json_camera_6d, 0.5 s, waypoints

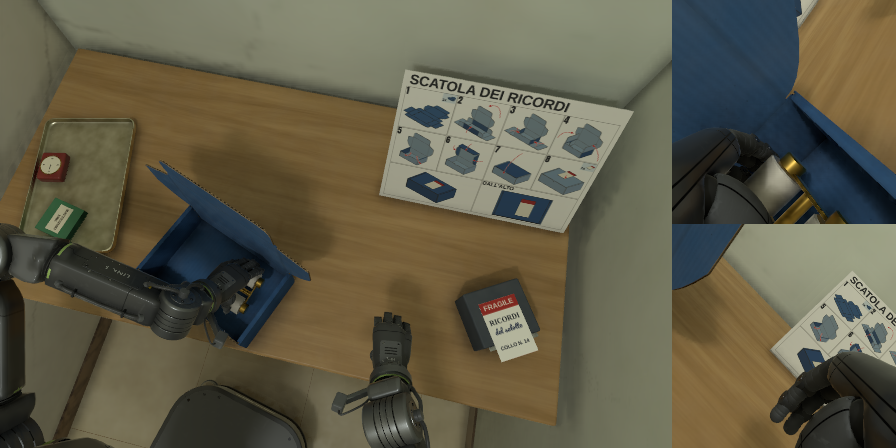R 80 205 835, 3 13 99, 9 -99 13, 26, tips 12 20 105, 18 58 105, 3 59 105, -11 59 102, -23 61 92. L -191 136 938, 1 33 94, -61 75 -26, 81, tips 13 9 103, 17 -94 101, 3 -92 105, -11 -91 102, -23 -86 87. Base. Camera 1769, -1 -33 -94
{"right": {"position": [0.080, 0.205, 0.835], "rotation": [-0.996, -0.083, 0.039, 0.088, -0.988, 0.130], "gripper": 0.026, "thumb": [0.012, 0.020, 0.105], "index": [0.018, 0.058, 0.105], "middle": [0.003, 0.059, 0.105], "ring": [-0.011, 0.059, 0.102], "little": [-0.023, 0.061, 0.092]}, "left": {"position": [-0.191, 0.136, 0.938], "rotation": [0.792, 0.575, -0.205, -0.610, 0.749, -0.258], "gripper": 0.081, "thumb": [0.013, 0.009, 0.103], "index": [0.017, -0.094, 0.101], "middle": [0.003, -0.092, 0.105], "ring": [-0.011, -0.091, 0.102], "little": [-0.023, -0.086, 0.087]}, "base": [0.000, 0.000, 0.000]}

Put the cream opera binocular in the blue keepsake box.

{"right": {"position": [0.079, 0.205, 0.834], "rotation": [-0.996, -0.083, 0.039, 0.087, -0.988, 0.130], "gripper": 0.026, "thumb": [0.012, 0.020, 0.105], "index": [0.018, 0.058, 0.105], "middle": [0.003, 0.059, 0.105], "ring": [-0.011, 0.060, 0.102], "little": [-0.023, 0.061, 0.092]}, "left": {"position": [-0.187, 0.149, 0.973], "rotation": [0.792, 0.573, -0.211, -0.610, 0.750, -0.254], "gripper": 0.075, "thumb": [0.011, -0.008, 0.105], "index": [0.017, -0.086, 0.103], "middle": [0.004, -0.081, 0.106], "ring": [-0.011, -0.085, 0.104], "little": [-0.024, -0.086, 0.086]}, "base": [0.000, 0.000, 0.000]}
